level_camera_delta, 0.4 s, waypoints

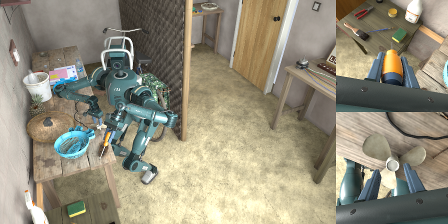R -551 1280 1505, 0 100 0, -87 1 49, 46. L -360 1040 1072, -37 70 -62, -79 12 61, 30. Base. Camera 1349, -1 62 79, 100 1 0

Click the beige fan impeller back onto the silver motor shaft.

R499525499500500500500 L500500500500500500470 B500500500
